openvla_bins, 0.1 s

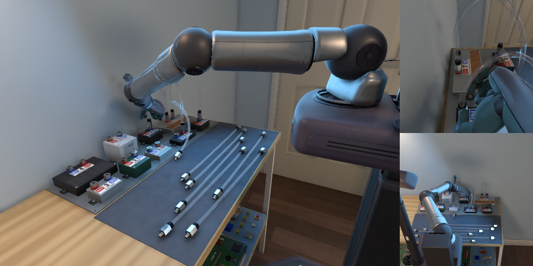R -218 -68 1040, -37 57 73, 75 -28 60, 16, tips 17 26 106, 17 69 107, 6 44 74, -10 41 66, -22 39 59. Base. Camera 451, -3 -91 -40

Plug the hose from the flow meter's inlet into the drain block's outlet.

134 132 118 119 134 132 43 128 128 128 128 128 128 128 128 128 128 128 128 128 128 128 128 128 128
